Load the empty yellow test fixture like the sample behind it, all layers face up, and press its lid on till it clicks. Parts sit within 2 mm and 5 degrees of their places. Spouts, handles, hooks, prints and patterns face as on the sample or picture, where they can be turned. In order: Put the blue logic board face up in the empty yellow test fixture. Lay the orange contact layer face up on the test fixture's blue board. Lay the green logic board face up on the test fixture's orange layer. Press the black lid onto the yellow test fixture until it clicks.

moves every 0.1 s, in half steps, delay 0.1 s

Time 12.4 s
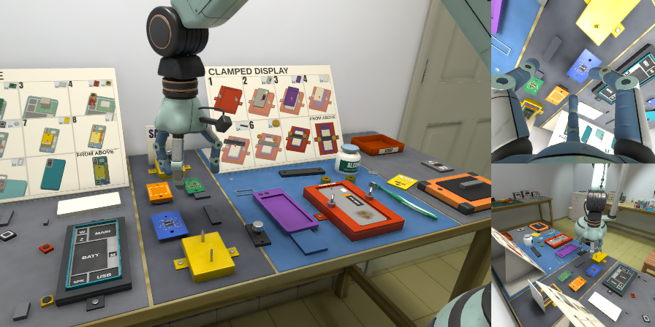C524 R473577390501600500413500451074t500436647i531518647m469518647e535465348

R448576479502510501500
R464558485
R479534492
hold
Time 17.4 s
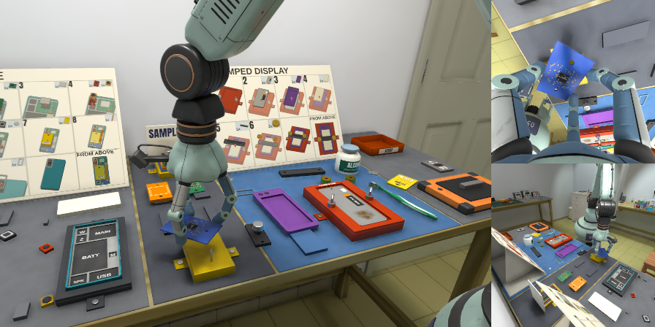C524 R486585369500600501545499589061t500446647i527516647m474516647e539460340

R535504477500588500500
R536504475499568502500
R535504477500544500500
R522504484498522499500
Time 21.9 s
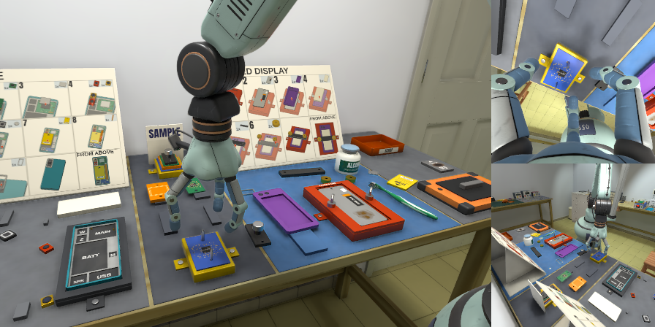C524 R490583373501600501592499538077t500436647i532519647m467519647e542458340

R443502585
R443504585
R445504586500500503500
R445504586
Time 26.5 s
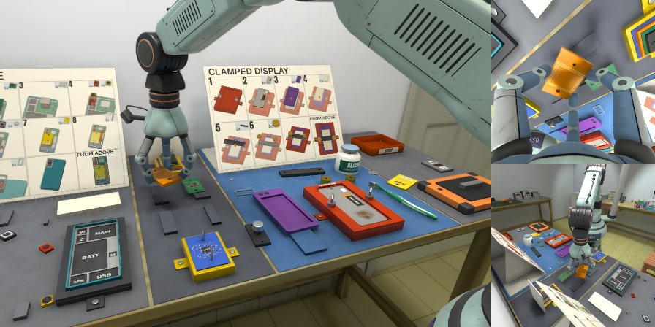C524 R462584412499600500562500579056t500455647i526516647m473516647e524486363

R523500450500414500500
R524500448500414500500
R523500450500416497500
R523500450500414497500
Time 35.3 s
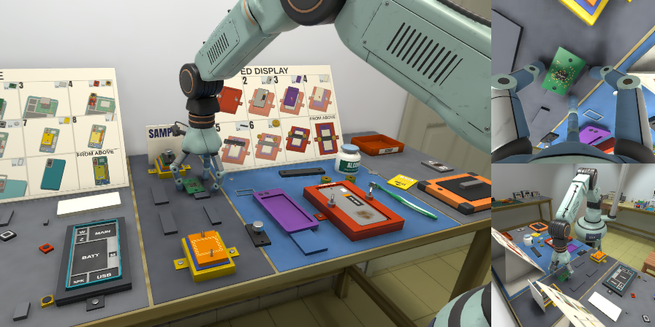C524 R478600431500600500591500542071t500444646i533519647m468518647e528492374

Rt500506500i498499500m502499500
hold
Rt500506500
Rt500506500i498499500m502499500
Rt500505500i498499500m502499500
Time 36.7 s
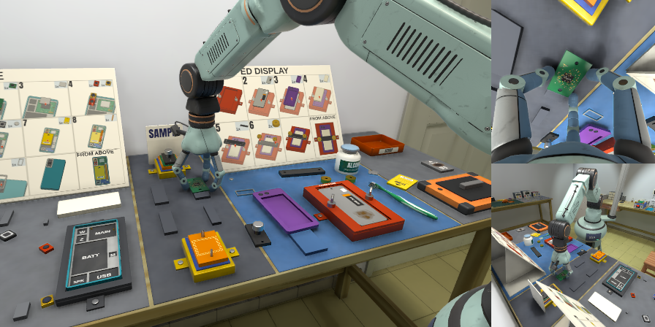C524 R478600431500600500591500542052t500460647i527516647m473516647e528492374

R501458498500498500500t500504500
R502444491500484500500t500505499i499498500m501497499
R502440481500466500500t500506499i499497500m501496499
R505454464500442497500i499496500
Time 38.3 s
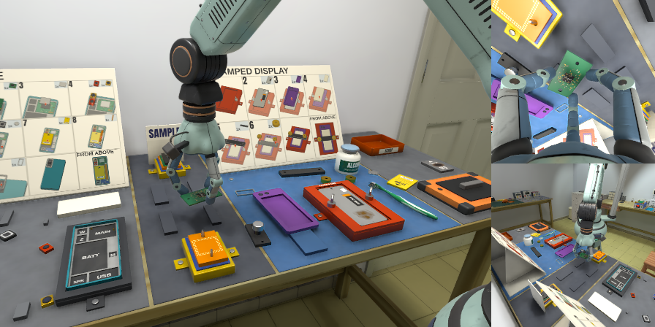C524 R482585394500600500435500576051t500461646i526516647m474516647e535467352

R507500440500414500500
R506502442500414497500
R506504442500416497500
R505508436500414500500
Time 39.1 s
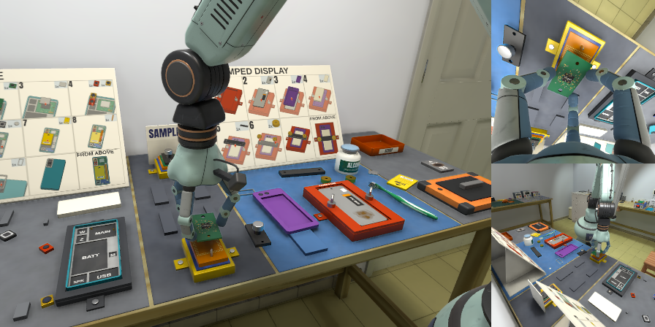C524 R485587368500600501406500467051t500461646i526516647m474516647e538461340

R502502491500498500500
hold
hold
R503506502496500502500
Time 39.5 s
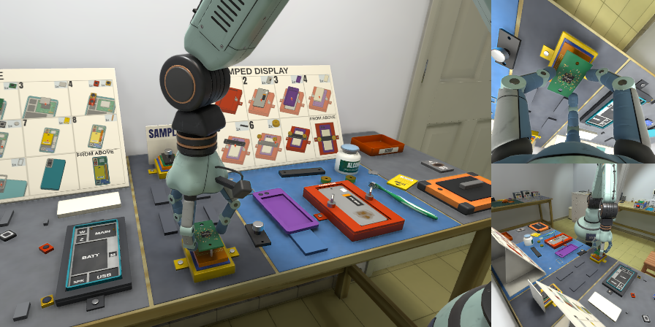C524 R486588365500600500407500463051t500461646i526516647m474515647e538460339

R505510504493498502500
R503510502
R500508500
R500508500
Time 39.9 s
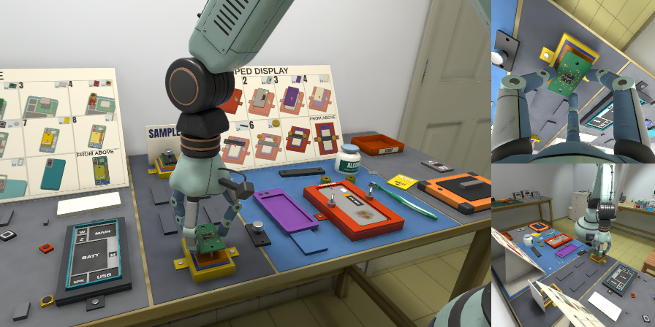C524 R486590365499600497408498462051t500461646i526516647m474515647e538461340

R500508500
R500510500
R500510500
hold
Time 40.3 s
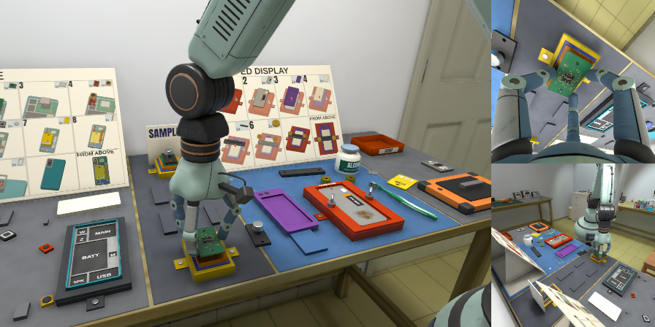C524 R486592365499600497408498462051t500462646i526516647m474516647e536462341

hold
hold
Rt500491501i516509500m484509500
Rt500488500i520511499m480511499
Rt500487500i521512498m478512498
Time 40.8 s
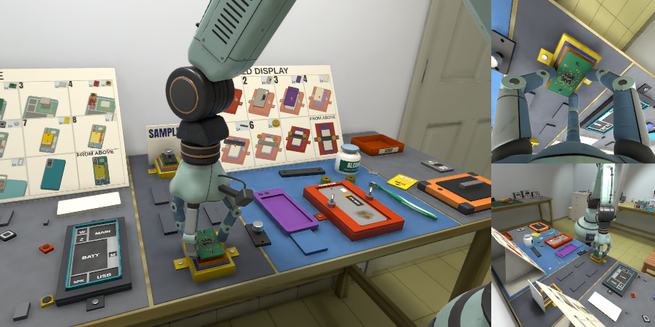C524 R486592365499600497408498462053t500461646i528517647m472516647e536462341

Rt500495499i508504499m491505499
Rt500501500i499500500m500500501
Ri496498501m504498501
Rm504498501
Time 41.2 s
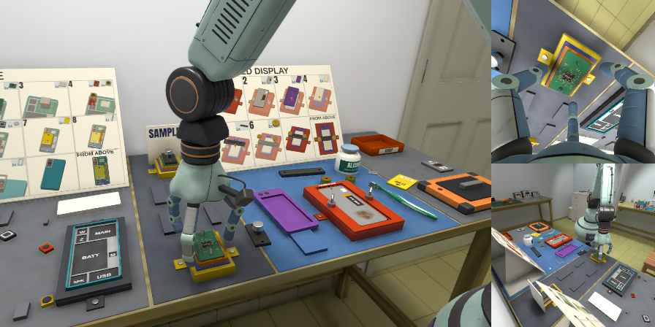C524 R486592365499600497408498462087t500450646i545526646m454526646e536462341

hold
Ri499499500
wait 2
R502476501t500512500i490494500m510494500
R505454504500502500500
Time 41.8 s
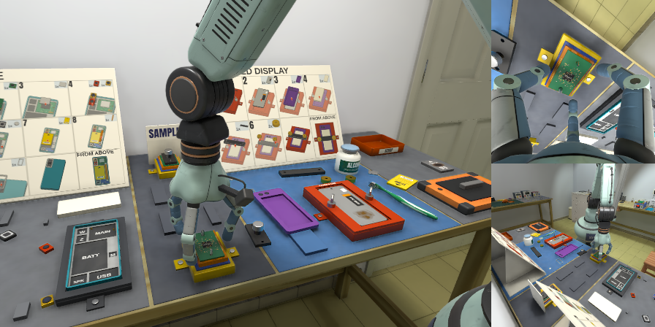C524 R486592365499600497408498462080t500452647i542524647m458524647e536462341

R524456515501516498500t500512500i490494500m510494500
R542472527501530498500t500512500i489494500m511494500
R549488535501536498500t500502500i495497500m505497500
R552500537501538498500t500508498i490494497m510494497
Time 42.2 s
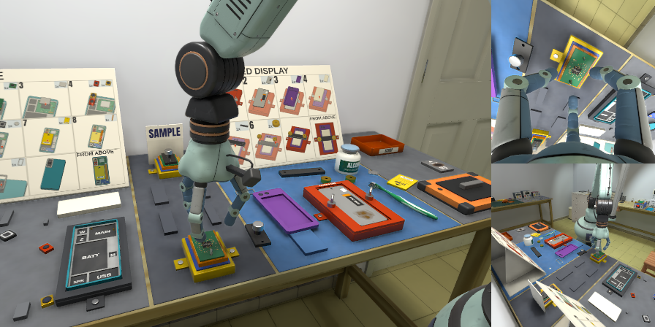C524 R491584368499600498404499473054t500466647i531518647m469518647e543457339

R553506535501538498500t500504500i496498500m504497500
R553506535501538498500t500509498i490494497m510494497
R553512535501538498500t500516494i481489491m520489491
R551520536501536498500t500503499i496498499m505498499
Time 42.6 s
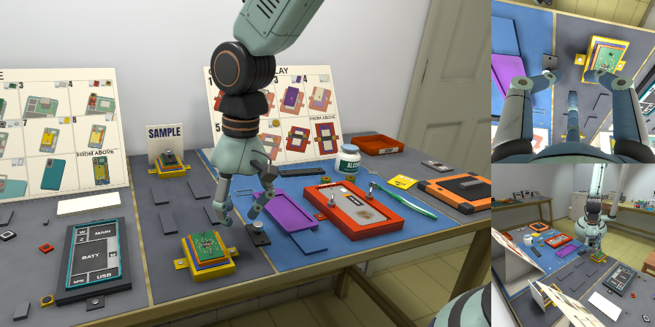C524 R503585376499600499400499501037t500473646i523513646m477513646e547455341

R543528530501524498500t500495502i505503503m495503503
R533528522500510500500
R519518512
R506506505i503502501
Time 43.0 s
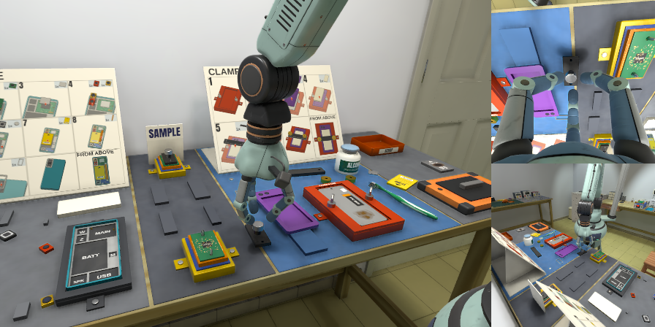C524 R512590382499600499402500520032t500475646i520512646m480512646e548456346

hold
R500500500
R500502500
R496504502501502498500
R491508506
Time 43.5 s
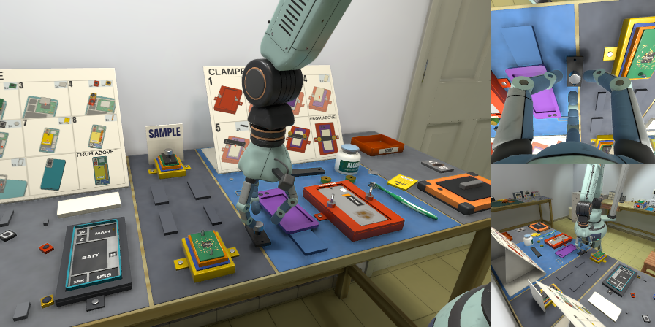C524 R513591383500600499402500520037t500473646i523513646m477513647e548457346

R494516505
R498524503
R500524500
R500520500
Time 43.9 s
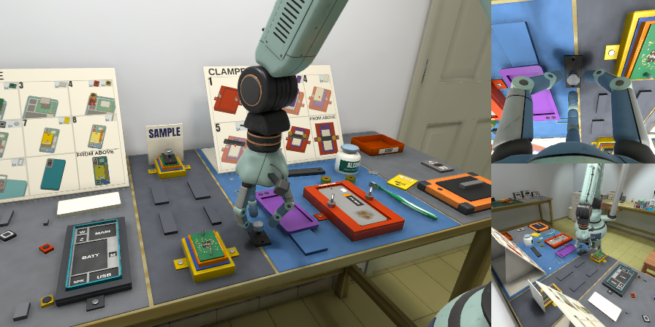C524 R512594384500600500402500521037t500473646i523513646m477513647e545459348

R500514500
R500510500
hold
hold
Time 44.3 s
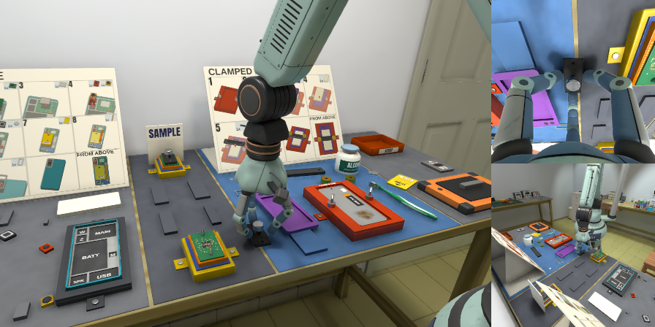C524 R512597384500600500402500520037t500473646i523513646m477513647e543461350

hold
Rt500511500i490494500m510494500
Rt500512500
Rt500512500i490494500m507496500
Rt500505500m505497499
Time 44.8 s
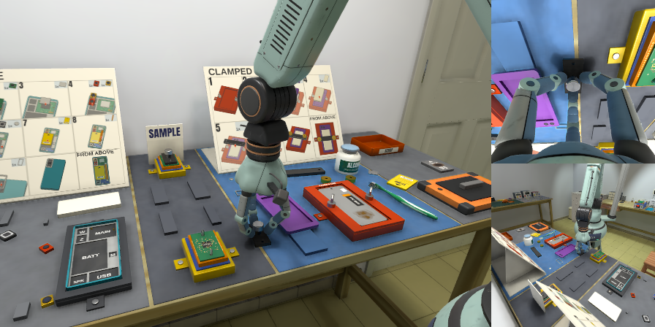C524 R512598384500600500402500520020t500482647i516510647m485509647e543461350

Rt500502499i497497498m504498498
Rt500505497i493495495m508495496
hold
Rm507496496
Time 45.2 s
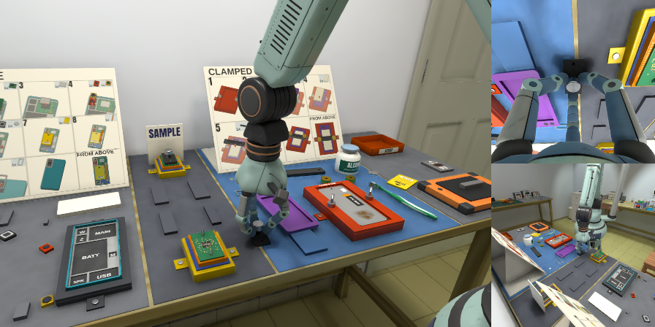C524 R512598384500600500402500521017t500483647i515509647m486508647e543461350

Rt500505497
hold
Rm506497497
hold
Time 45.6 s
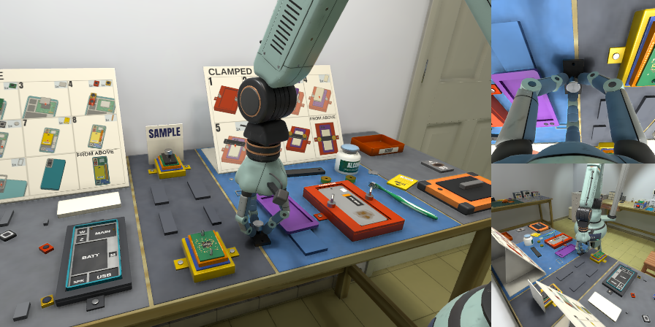C524 R512598384500600500402500520017t500483646i515509646m487507646e543461350

hold
R500478500
R500454500
R496438495500498500500
R487434488500496500500t500506498i493495497
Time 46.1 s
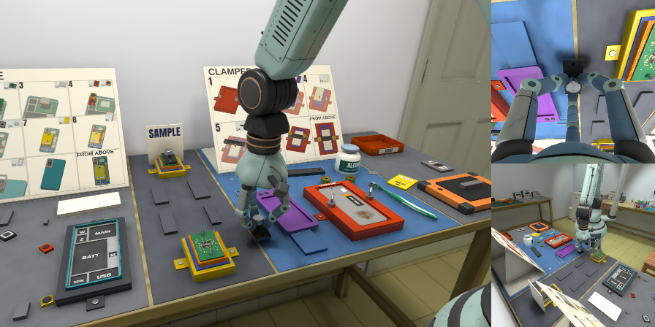C524 R512593384500600500402500520017t500483646i515509646m487507646e546458348

R461448468500496500500t500507497i492494496m508496496
R439470449500494500500t500508497i491493495m509496496
R421492435500494500500i490493494
R419508434500494500500i490493495
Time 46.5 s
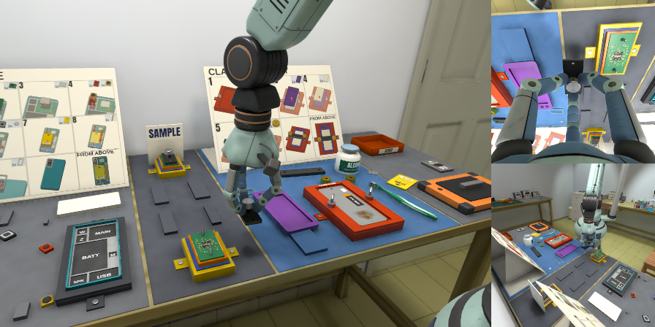C524 R504582378500600500401500517017t500483646i515508646m487507646e549454340

R435514446
R455512463499498502500
R479508482
hold
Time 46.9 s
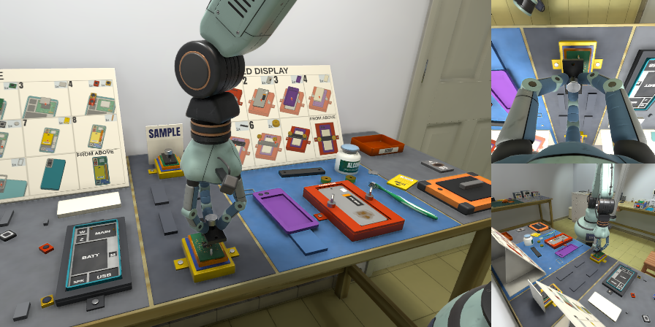C524 R490584366501600501401500514016t500483646i515508646m487508646e542457338

R500500500
hold
hold
R500504500
R500510500500502500500
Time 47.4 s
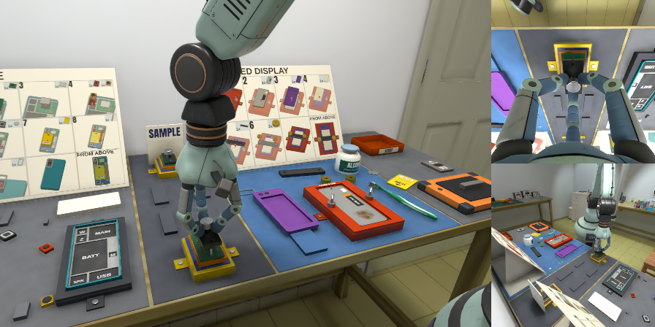C524 R489585365500600500401500514016t500483646i515508646m487508646e542457338

R500510500
R500508500
R500508500
R500508500
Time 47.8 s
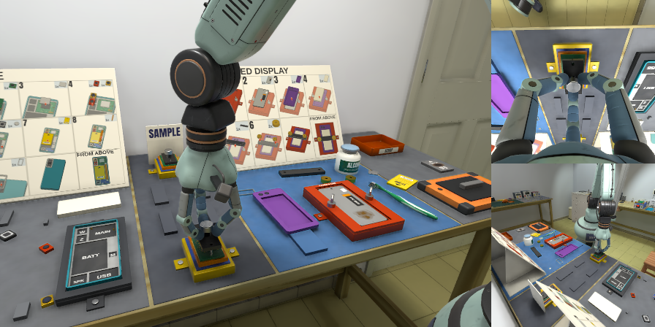C524 R489586365500600500401500515016t500483646i515508646m487508646e541458338

R500510500
R500512500t500508496m508494496
R500508500
hold
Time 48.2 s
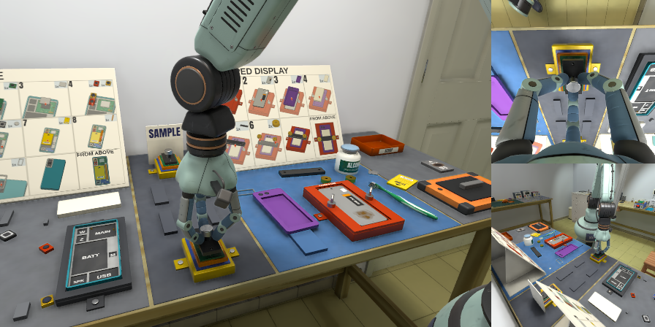C524 R489589365500600500401500515016t500483646i515508646m487508646e539459339

hold
R500506500t500510495i488492493m511494494
R500512500t500515493i482489489m516490490
R500512500t500515492i481488488m517490489
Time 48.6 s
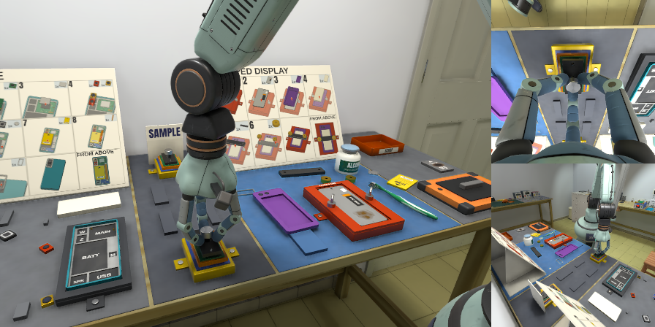C524 R489590365500600500401500515016t500483646i515508646m487507646e539460339

R500518500
R500522500
R500526500t500514493i481489489m518490489
R500532500
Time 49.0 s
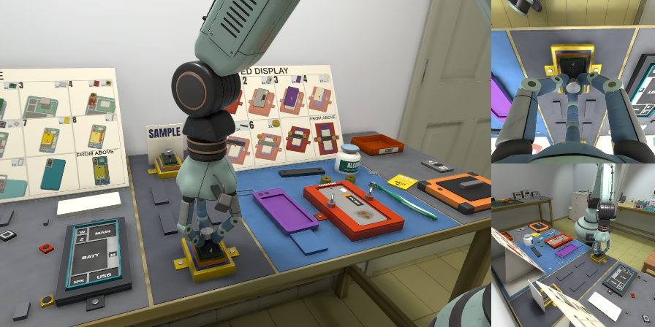C524 R489590365500600501401500515015t500484645i514508645m487507645e538460340

R500536500498500499500
hold
hold
R500528500
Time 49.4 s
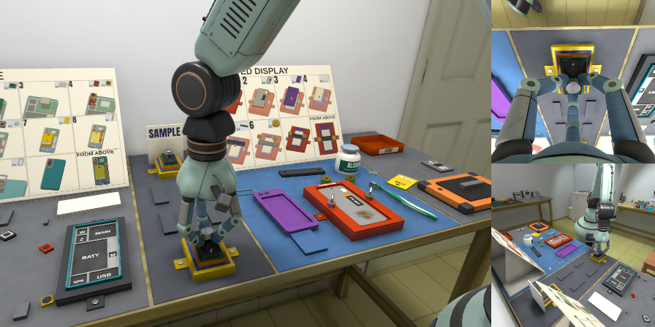C524 R489590365500600500401500515015t500484645i514508645m487507645e538460340

R500520500
R500512500
R501502498
R501494498
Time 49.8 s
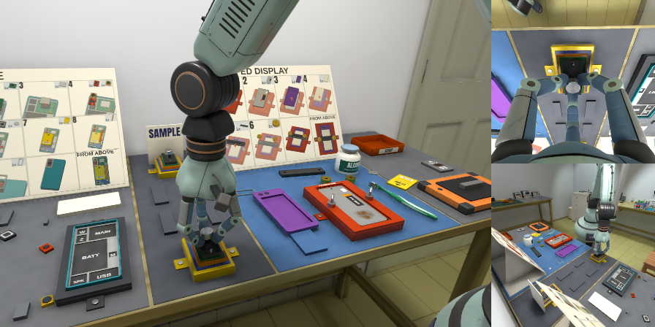C524 R489590365500600500401500515015t500484645i514508645m487507645e538460340

R500488500
R500488500
hold
Rm519490488
hold
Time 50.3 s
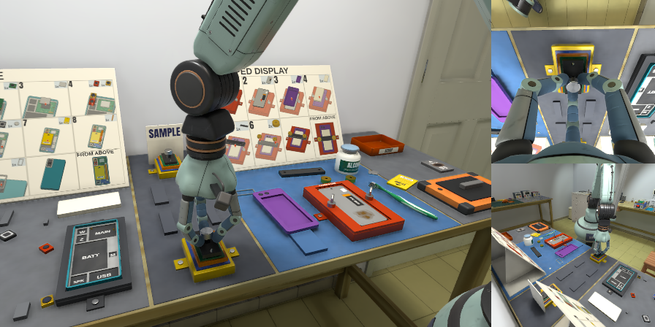C524 R489590366500600500401500515016t500483646i514508646m487507646e539460339

Rt500511495i485491491m515492491
R501496498t500504498i495497497m505497497
R501500498t500499500i501501500m499501500
Rt500497500i503502500m497502500
Rt500495500i504503500m496502500
R500498500t500482500i516509500m483510500
R500494500t500482500i516509500m482511500
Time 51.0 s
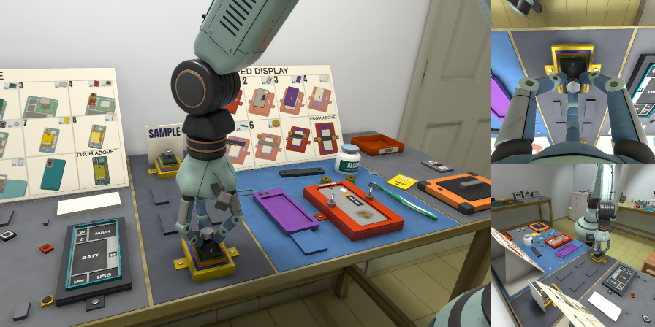C524 R489590365500600500401500515024t500479646i518511646m484509646e539460339

R500484500m485509500
R500474500t500494500m488507501
R500456500m496502500
R501440498m499501500
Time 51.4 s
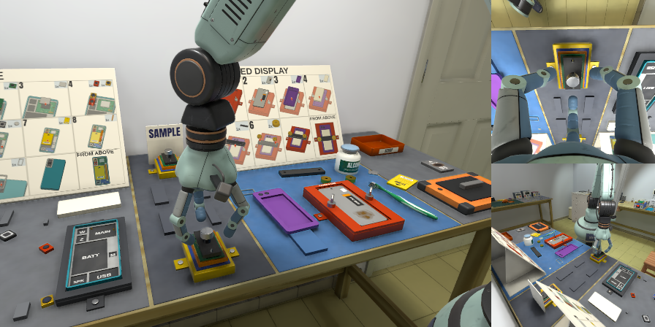C524 R489585365500600500401500515060t500462646i532519646m467519646e541458338

R501430498m501500500
R502430501
R502440501
R500458500
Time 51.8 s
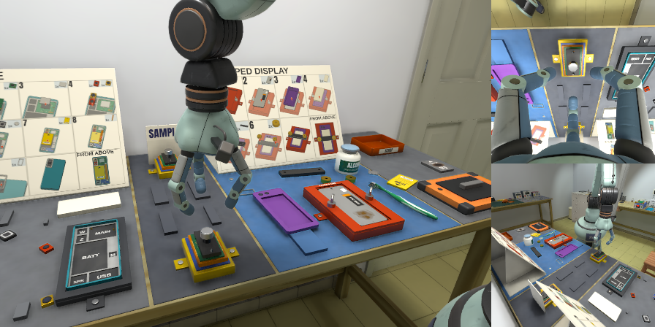C524 R489570365500600500401500515060t500462646i533519646m467519646e549453335

R500478500
hold
hold
hold
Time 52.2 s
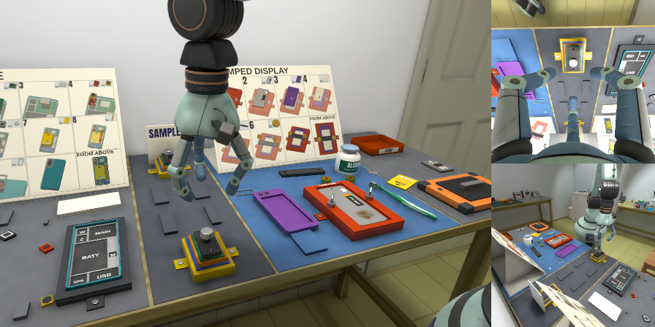C524 R489566365500600500401500515060t500462646i533519646m467519646e552451333

hold
hold
hold
hold
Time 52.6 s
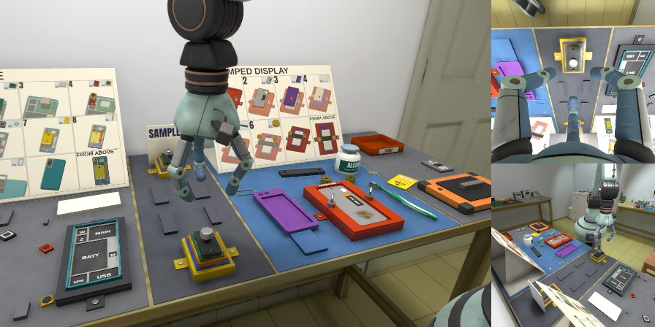C524 R489566365500600500401500515060t500462646i533519646m467519646e552451333

hold
hold
hold
hold
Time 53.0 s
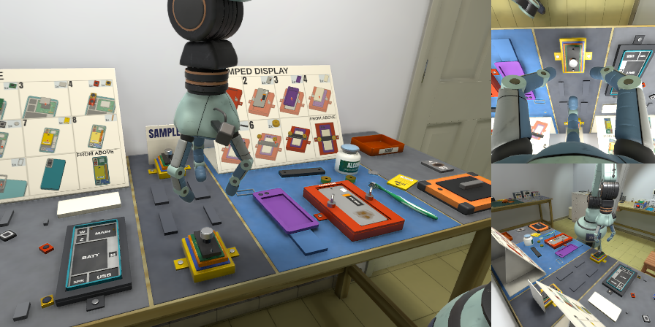C524 R489566365500600500401500515060t500462646i533519646m467519646e552451333

done
